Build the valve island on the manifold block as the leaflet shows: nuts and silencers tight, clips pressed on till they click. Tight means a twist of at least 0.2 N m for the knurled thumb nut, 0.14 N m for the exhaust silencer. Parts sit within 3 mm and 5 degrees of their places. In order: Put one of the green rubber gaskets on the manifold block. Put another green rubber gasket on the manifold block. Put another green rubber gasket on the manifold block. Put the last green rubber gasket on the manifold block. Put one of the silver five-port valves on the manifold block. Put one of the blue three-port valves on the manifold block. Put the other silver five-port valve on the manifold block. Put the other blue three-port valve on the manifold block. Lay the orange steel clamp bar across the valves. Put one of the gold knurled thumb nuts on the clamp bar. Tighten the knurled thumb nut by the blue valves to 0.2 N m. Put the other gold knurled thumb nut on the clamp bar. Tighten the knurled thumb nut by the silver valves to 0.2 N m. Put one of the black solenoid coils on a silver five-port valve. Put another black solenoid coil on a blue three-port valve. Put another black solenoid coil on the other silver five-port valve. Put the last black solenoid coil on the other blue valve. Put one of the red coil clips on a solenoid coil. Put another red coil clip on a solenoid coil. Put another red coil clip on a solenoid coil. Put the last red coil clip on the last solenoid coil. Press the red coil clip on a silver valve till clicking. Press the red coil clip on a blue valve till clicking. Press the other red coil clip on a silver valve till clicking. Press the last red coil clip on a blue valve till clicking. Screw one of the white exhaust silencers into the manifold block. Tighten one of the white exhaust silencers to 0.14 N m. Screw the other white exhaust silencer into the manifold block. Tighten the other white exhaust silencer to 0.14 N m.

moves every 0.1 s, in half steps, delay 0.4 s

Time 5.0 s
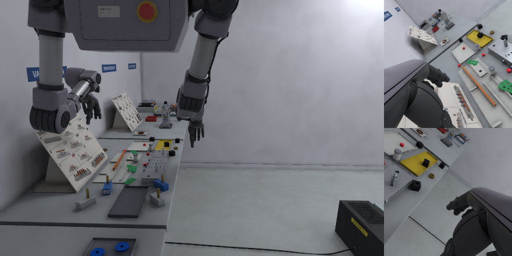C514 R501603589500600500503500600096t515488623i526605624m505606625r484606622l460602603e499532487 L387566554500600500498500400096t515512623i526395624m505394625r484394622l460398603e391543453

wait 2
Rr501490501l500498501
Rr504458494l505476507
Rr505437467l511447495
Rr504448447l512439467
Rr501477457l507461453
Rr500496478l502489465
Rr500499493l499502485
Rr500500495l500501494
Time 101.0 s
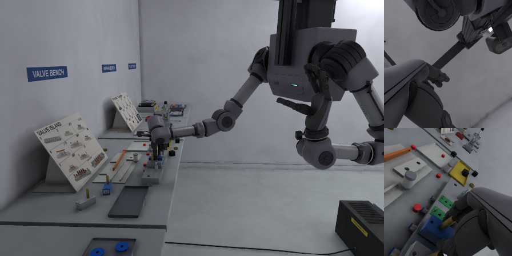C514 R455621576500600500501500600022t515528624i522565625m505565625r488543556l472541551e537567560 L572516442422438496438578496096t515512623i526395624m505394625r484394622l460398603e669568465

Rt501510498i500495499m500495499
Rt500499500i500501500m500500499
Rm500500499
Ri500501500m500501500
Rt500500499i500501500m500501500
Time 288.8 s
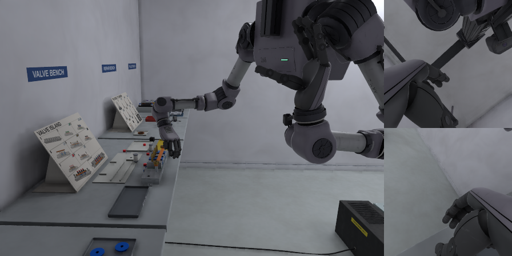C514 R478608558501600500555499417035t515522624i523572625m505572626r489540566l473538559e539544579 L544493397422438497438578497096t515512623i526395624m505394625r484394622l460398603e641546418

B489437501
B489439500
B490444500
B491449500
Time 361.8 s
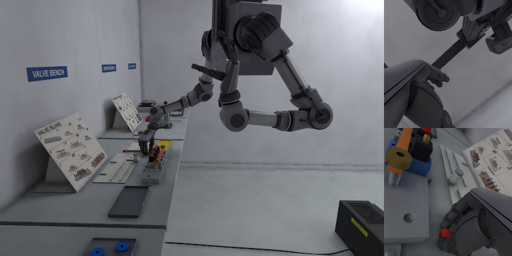C514 R436633630500600500447500415013t515532625i522559626m505560626r489540566l473538559e517544647 L511493460422438496438578496096t515512623i526395624m505394625r484394622l460398603e608546484

Rt501511497i500496498m500496498
Ri500494498m500495498r500500497
Rr500500497l500500498
Rl500500498
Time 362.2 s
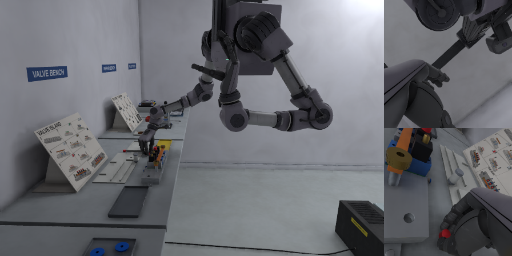C514 R436633630500600500447500415011t515532624i521558626m505558626r489540565l473538559e517544647 L511493460422438496438578496096t515512623i526395624m505394625r484394622l460398603e608546484

Rt501510497r500500497l500500498
R500498500t501511497l500501498
R500488500r500501497l500501498
R500472500l500501498
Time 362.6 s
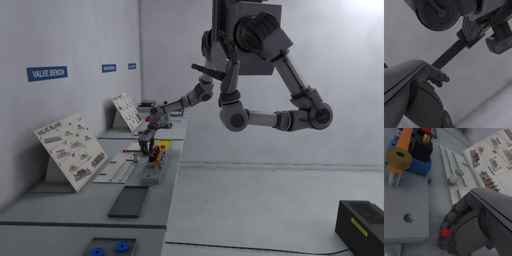C514 R436633630500600500447500415010t515533624i521558625m505558625r489540561l473538555e517544647 L511493460422438496438578496096t515512623i526395624m505394625r484394622l460398603e608546484

R498446501m500494498r500501498l500501498
R498426501t501511497i499493498r500501498
R501412502t501512497m500494497l500501499
R503408496t501513496r500501499
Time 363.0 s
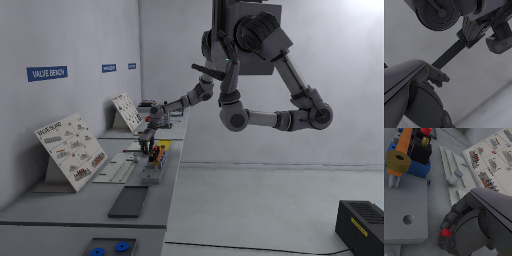C514 R436631630500600500447500415010t515533624i521558625m505558625r488541558l473539553e517543648 L511493460422438496438578496096t515512623i526395624m505394625r484394622l460398603e608546484

R513422474m500494497
R527438449
R540466428497498499500
R546488418
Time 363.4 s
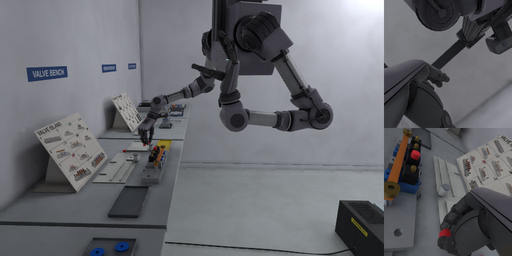C514 R436614630500600501447501415010t515533624i521557626m505558625r488542556l472540551e520533659 L511493460422438496438578496096t515512623i526395624m505394625r484394622l460398603e608546484

R548500414
R546502418
R536504432
R525508454
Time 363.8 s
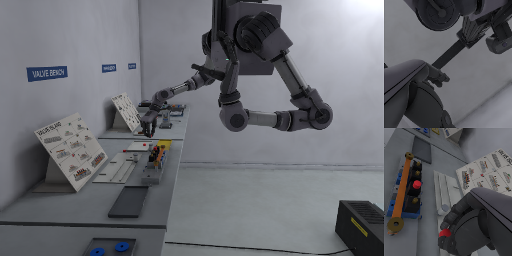C514 R443602618500600500447500415009t515533624i521557626m505558625r488543556l472540551e523522667 L511493460422438496438578496096t515512623i526395624m505394625r484394622l460398603e608546484

R513506474
hold
hold
hold
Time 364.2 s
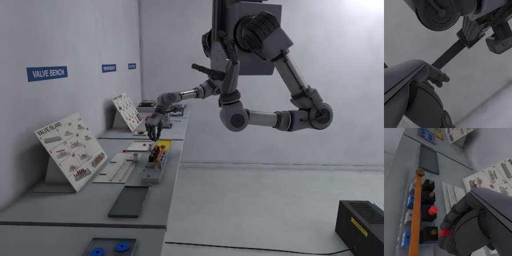C514 R452603602500600500447500415009t515533624i521557626m505558625r488543556l472540551e535536657 L511493460422438496438578496096t515512623i526395624m505394625r484394622l460398603e608546484

R501508502497498499500
R502514504496498500500
R502514504
R501512502
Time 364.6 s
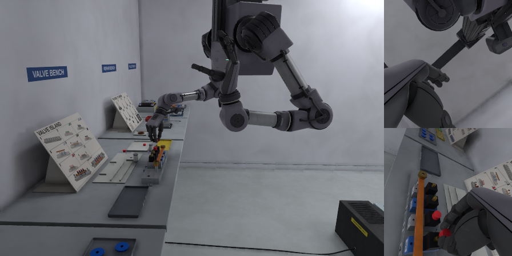C514 R453604600500600500447500415009t515533624i521557626m505558625r488543556l472540551e537539652 L511493460422438496438578496096t515512623i526395624m505394625r484394622l460398603e608546484

R500508500
hold
R500500500
hold
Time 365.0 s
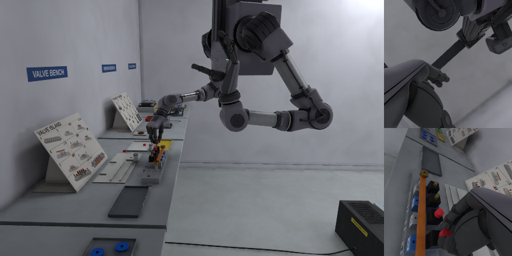C514 R454606601500600498448498415009t515533624i521557626m505558625r488543556l472540551e537539652 L511493460422438496438578496096t515512623i526395624m505394625r484394622l460398603e608546484

hold
R500502500
R499504498
R499504498
R500506500
hold
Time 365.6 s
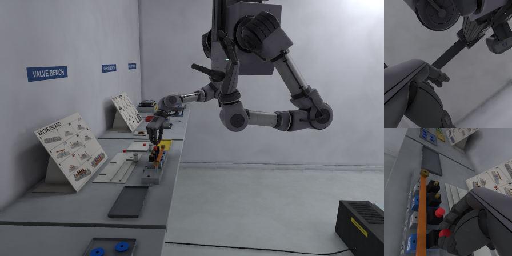C514 R453607601500600498448498415009t515533624i521557626m505558625r488543556l472540551e537540652 L511493460422438496438578496096t515512623i526395624m505394625r484394622l460398603e608546484

R500502500498500501500
hold
hold
R500506500
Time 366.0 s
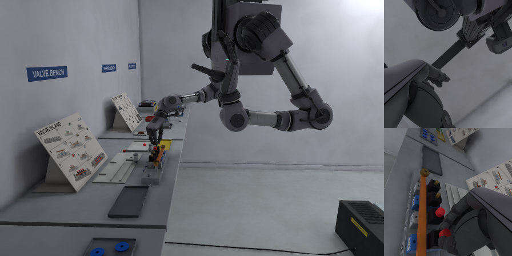C514 R453608601500600498448498414009t515533624i521557626m505558625r488543556l472540551e538541651 L511493460422438496438578496096t515512623i526395624m505394625r484394622l460398603e608546484

R500510500
R500510500
hold
hold
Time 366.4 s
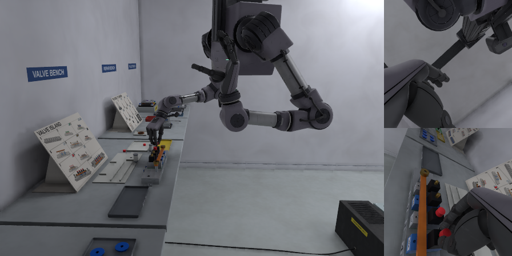C514 R453608601500600497448497414009t515533624i521557626m505558625r488543556l472540551e538541651 L511493460422438496438578496096t515512623i526395624m505394625r484394622l460398603e608546484

hold
Rt500511497m500495498
Rt500505499i500497499m500498499
Rt501500500i500501500m500500499
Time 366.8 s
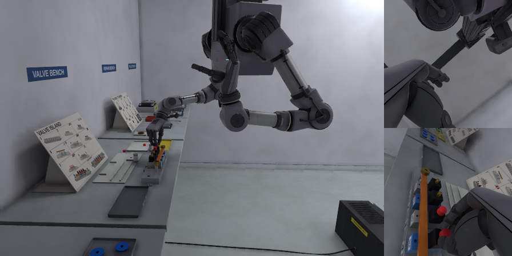C514 R453610600500600497448497414009t515533624i521557626m505558625r488543556l472540551e538542650 L511493460422438496438578496096t515512623i526395624m505394625r484394622l460398603e608546484

Rt501500500m500501500
Rt500499500i500501500
Ri500501500m500501500
Rt500498500i500502500m500502500
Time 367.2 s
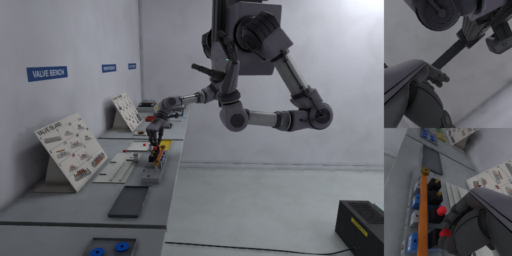C514 R453609600500600497448497414010t514533624i521557626m505558625r488543556l472540551e538542650 L511493460422438496438578496096t515512623i526395624m505394625r484394622l460398603e608546484

Rt500494500i501506500m500506500r500499502l500499501
Rt500494500i501509499m500508500r500499505l500499504
Rt500496500i501506500m500505500r500497506l500499504
Rt500499500i500503500r500498506l500499505
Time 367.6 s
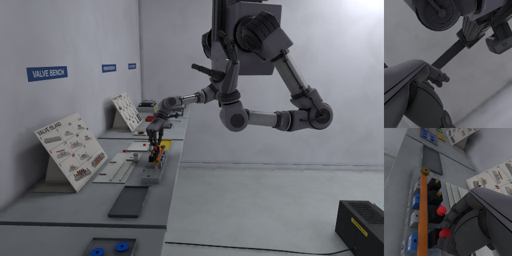C514 R453609601500600497448497414013t515531624i522559626m505560626r488543556l472540551e538542650 L511493460422438496438578496096t515512623i526395624m505394625r484394622l460398603e608546484

Rt500501500r500499505l500499504
Ri500499500r500500504l500499504
R500482500
R498458501
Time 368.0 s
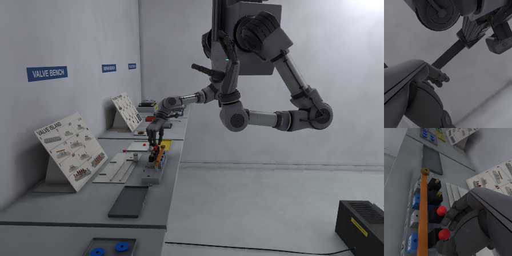C514 R453609601500600497448497414026t515526624i522567625m505567625r488541560l473539554e538542650 L511493460422438496438578496096t515512623i526395624m505394625r484394622l460398603e608546484

R486460512500510500500
R470482524500526500500
R460500531500534500500
R457506533502534499500
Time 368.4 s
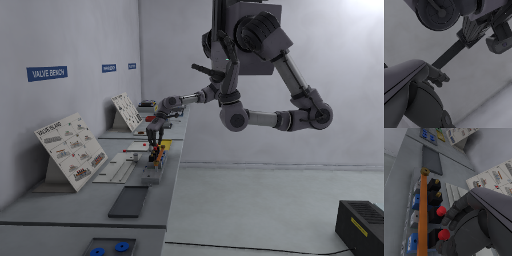C514 R453608600500600497448497415026t515527624i522567626m505567625r489540565l473538559e538541651 L511493460422438496438578496096t515512623i526395624m505394625r484394622l460398603e608546484

R455506534502536499500
R458508532501536502500
R458508535501536502500
R457508533502536499500
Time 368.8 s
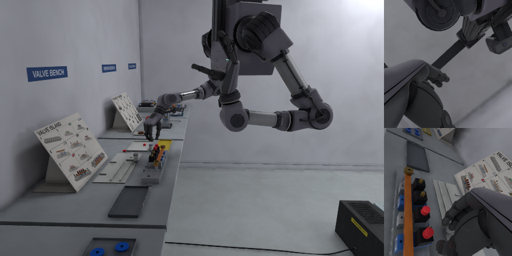C514 R448603605500600497435498424025t515527624i522567626m505567625r489540566l473538559e535537656 L511493460422438496438578496096t515512623i526395624m505394625r484394622l460398603e608546484

R457508533502536499500
R457508533501536502500
R458508532501536502500
R457508533503536501500
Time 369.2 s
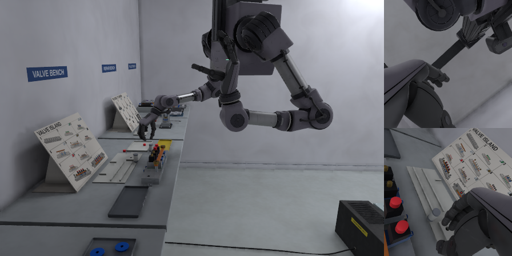C514 R438604612500600498417498444025t515527624i522567626m505567625r489540566l473538559e533539653 L511493460422438496438578496096t515512623i526395624m505394625r484394622l460398603e608546484

R457508533502536499500
R458508532502536499500
R457508533503536501500
R457508533503536501500
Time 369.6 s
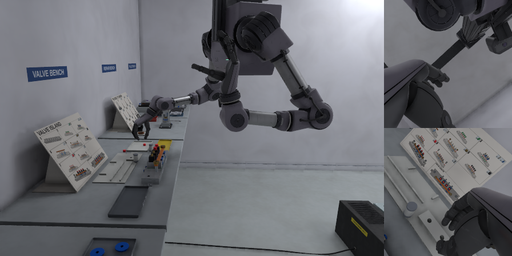C514 R428606620499600498405499468025t515527624i522567626m505567625r489540566l473538559e529544648 L511493460422438496438578496096t515512623i526395624m505394625r484394622l460398603e608546484

R457508533502536499500
R457508533502536499500
R457508533502536499500
R457508533502536499500
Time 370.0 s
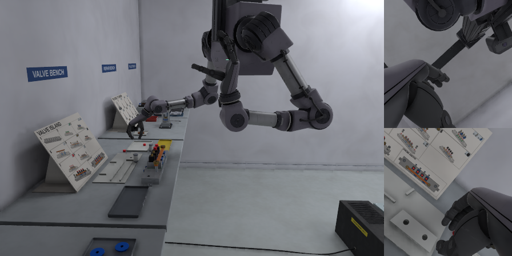C514 R419608627500600498400499496025t515527624i522567626m505567625r489540566l473538559e523548642 L511493460422438496438578496096t515512623i526395624m505394625r484394622l460398603e608546484

R457508533502534499500
R458508532502534499500
R465508528502530499500
R470506521503524501500
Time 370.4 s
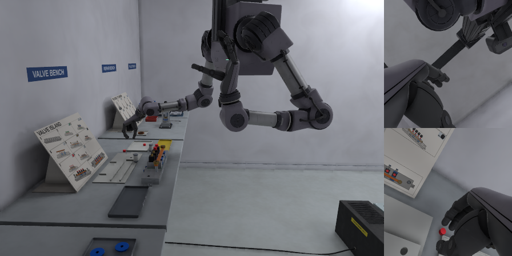C514 R409609634500600499403500523025t515527624i522567626m505567625r489540566l473538559e514551636 L511493460422438496438578496096t515512623i526395624m505394625r484394622l460398603e608546484

R482502512503516501500
hold
hold
hold
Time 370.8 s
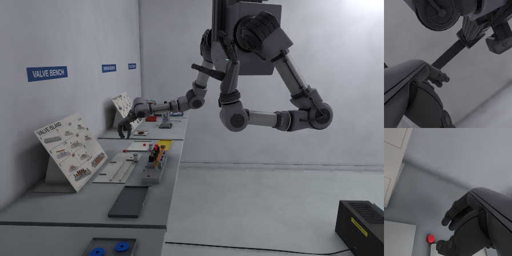C514 R400611641501600499411501546025t515527624i522567626m505567625r489540566l473538559e503552629 L511493460422438496438578496096t515512623i526395624m505394625r484394622l460398603e608546484

hold
R500524500t500499500i500501500m500501500
R500550500
R502562499
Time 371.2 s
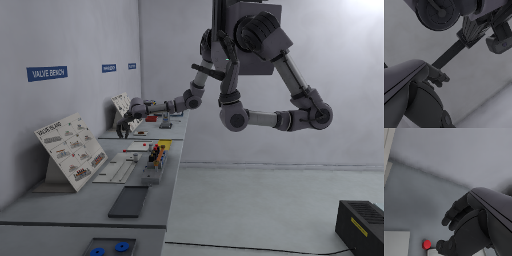C514 R398611643500600500415500553025t515527624i522567626m505567625r489540566l473538559e500552627 L511493460422438496438578496096t515512623i526395624m505394625r484394622l460398603e608546484

R502564499
R500556500
R500548500
R500536500
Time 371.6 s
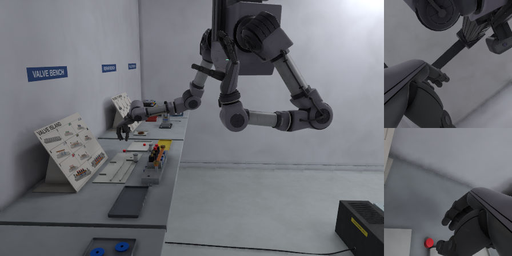C514 R398617643500600500415500552027t515526624i522567626m505568625r489540566l473538559e499553625 L511493460422438496438578496096t515512623i526395624m505394625r484394622l460398603e608546484

R502524499
R500512500
hold
hold
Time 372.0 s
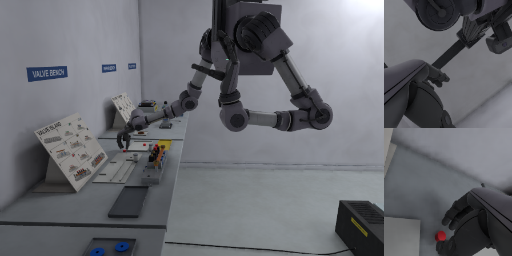C514 R398629643500600500415500552027t515526624i522568626m505568625r489540566l473538559e494553619 L511493460422438496438578496096t515512623i526395624m505394625r484394622l460398603e608546484

hold
Rt500504500i500495500m500496500
Rt500506500i499494500m500495500
Ri499493500m500495500
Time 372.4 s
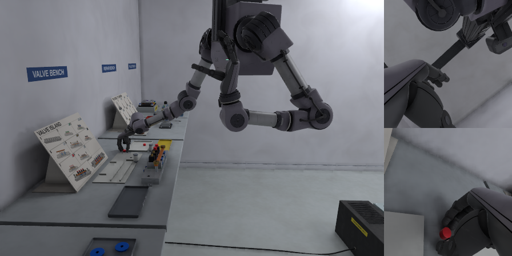C514 R398633643500600500415500552027t515526624i522568626m505568625r489540566l473538559e493553617 L511493460422438496438578496096t515512623i526395624m505394625r484394622l460398603e608546484

Rt500505500i499493500m500494500
Rt500505500i499493500m500495500
Rt500505500m500494500
Rt500502499i500496499m500499499
Rt501507498i500495498m500497498r500500499l500500499
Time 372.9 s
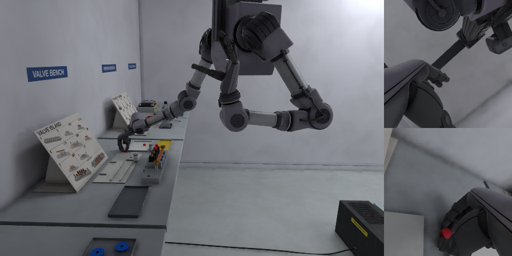C514 R398633643500600500415500552016t515531624i522561626m505563626r489540566l473538559e493553617 L511493460422438496438578496096t515512623i526395624m505394625r484394622l460398603e608546484

Rt502513496i499493497m500496497r500500497l500500497
Rt502515495i499493497m500494497
Rr500500497
Ri499492498m500494498r500500497l500500498
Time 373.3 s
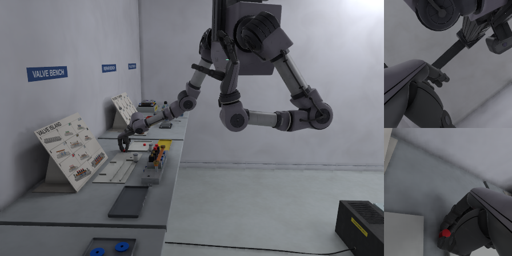C514 R398633643500600500415500552012t514532625i521558626m505560626r489540566l473538559e493553617 L511493460422438496438578496096t515512623i526395624m505394625r484394622l460398603e608546484

Rl500500498
Rr500500497l500500498
Rr500501497l500501498
R500492500
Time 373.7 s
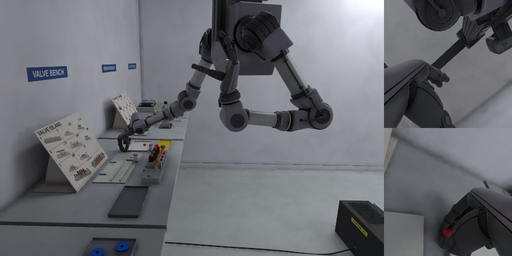C514 R398633643500600500415500552009t515534624i521557626m505559625r489540562l473538556e493553617 L511493460422438496438578496096t515512623i526395624m505394625r484394622l460398603e608546484

R500478500r500501498l500501498
R501454502
R501428502
R500410500r500501499l500501499
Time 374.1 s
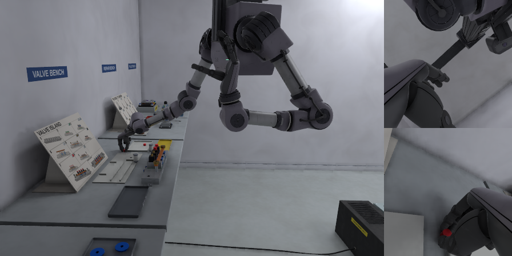C514 R398632643500600500415500552009t515534624i521557626m505560625r488541558l473538554e493553617 L511493460422438496438578496096t515512623i526395624m505394625r484394622l460398603e608546484

R499404498
R509410488499490498500
R525434470499478498500
R537466455499470498500
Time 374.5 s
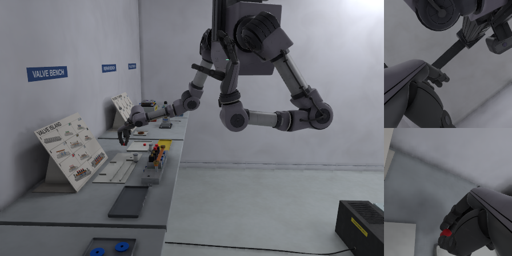C514 R398620643500600500415500553009t515534624i521557626m505559625r488541557l473539552e498553622 L511493460422438496438578496096t515512623i526395624m505394625r484394622l460398603e608546484

R540488448497466499500
R542498447498464501500
R544500446500462500500
R545502445499462498500
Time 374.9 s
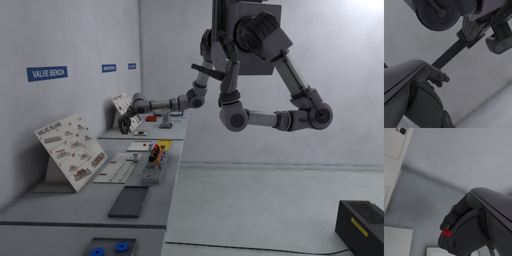C514 R402603639500600500410500543009t515534624i521557626m505559625r488542556l472540551e505552631 L511493460422438496438578496096t515512623i526395624m505394625r484394622l460398603e608546484

R542502447497464499500
R544500446498464501500
R543500445498464501500
R543502445499462498500
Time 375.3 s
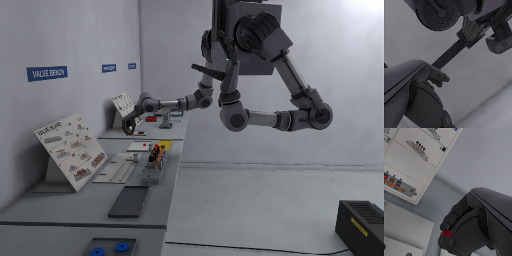C514 R411602627500600500401500517009t515534624i521557626m505559625r488542556l472540551e515552634 L511493460422438496438578496096t515512623i526395624m505394625r484394622l460398603e608546484

R544500446499462498500
R544500446497464499500
R544502446497464499500
R542500447500464500500t501512496i499491496r500501499l500501499
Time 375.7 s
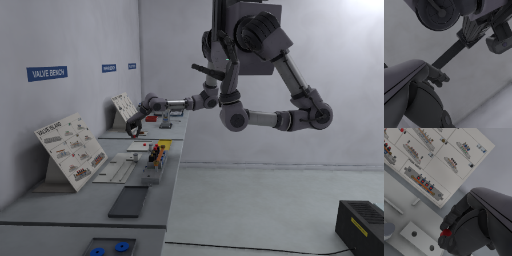C514 R421602615500600500401500489009t515534624i521557626m505559625r488542556l472540551e524552635 L511493460422438496438578496096t515512623i526395624m505394625r484394622l460398603e608546484

R542500447500464500500
R543500445497462499500
R542502447497464499500
R542500447499464498500
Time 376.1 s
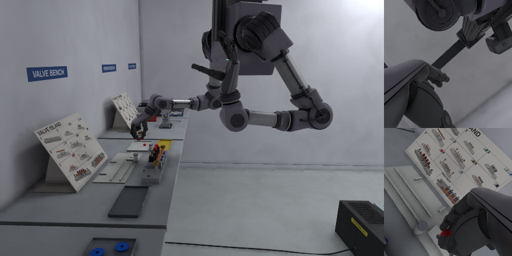C514 R431602604500600500407500463009t515534624i521557626m505559625r488542556l472540551e531553634 L511493460422438496438578496096t515512623i526395624m505394625r484394622l460398603e608546484

R543500445499464498500
R541500446500464500500
R542502447500464500500
R538504454499468498500
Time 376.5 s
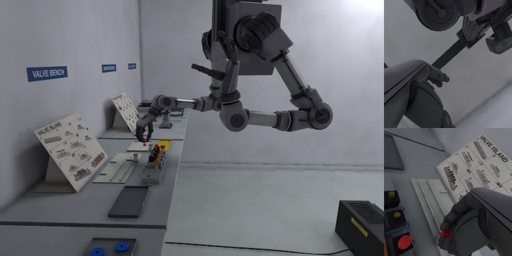C514 R440602592500600500421500438009t514533624i521556625m505559625r488543555l472541551e536555629 L511493460422438496438578496096t515512623i526395624m505394625r484394622l460398603e608546484

R527508467499478498500
R514508481499488498500
R506506490499494498500
hold
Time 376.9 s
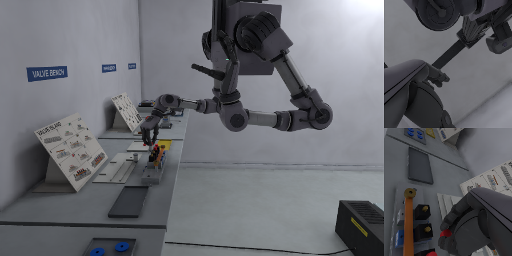C514 R450602580499600500441500419009t514533624i521556625m505559625r488543555l472541551e540558620 L511493460422438496438578496096t515512623i526395624m505394625r484394622l460398603e608546484

hold
Ri499493498
R501504502496500500500
R501510502491502500500
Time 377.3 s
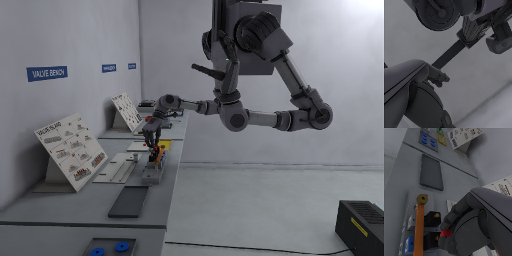C514 R453604576500600500448500414009t514533624i521556625m505559625r488543555l472541551e542559614 L511493460422438496438578496096t515512623i526395624m505394625r484394622l460398603e608546484

R501516502490502499500
R502516499493500499500
R500510500
R500504500
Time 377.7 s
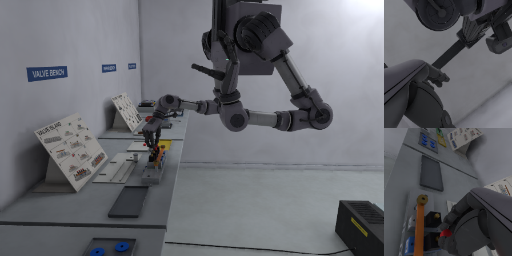C514 R453604576500600497448498415009t514534624i521557626m505559625r488543555l472541551e541559616 L511493460422438496438578496096t515512623i526395624m505394625r484394622l460398603e608546484

hold
hold
R501498502495500496500
R504498503492500493500
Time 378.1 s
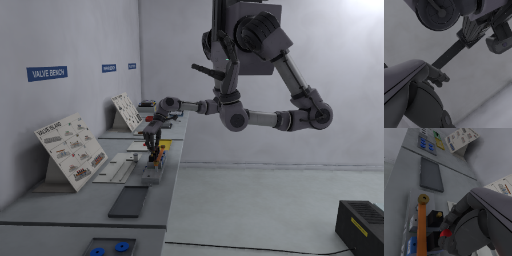C514 R453607576501600493448495415009t514534624i521557626m505559625r488543555l472541551e542558619 L511493460422438496438578496096t515512623i526395624m505394625r484394622l460398603e608546484

R502502504494500497500
R502508499
hold
hold
hold
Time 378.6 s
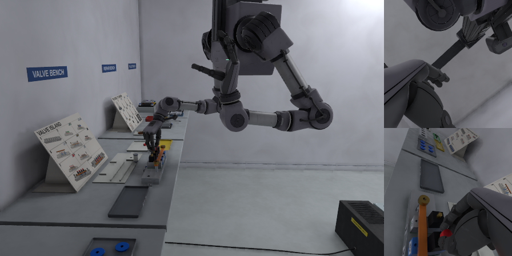C514 R453607576503599490448493415009t514534624i521557626m505559625r488543555l472541551e541557621 L511493460422438496438578496096t515512623i526395624m505394625r484394622l460398603e608546484

R500494500
R500488500
R499484503
R498484501
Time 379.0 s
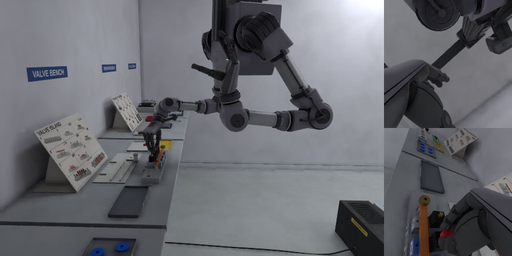C514 R453608576503599489448492415009t514534624i521556626m505559625r488543555l472541551e541557622 L511493460422438496438578496096t515512623i526395624m505394625r484394622l460398603e608546484

R500492500
hold
hold
hold
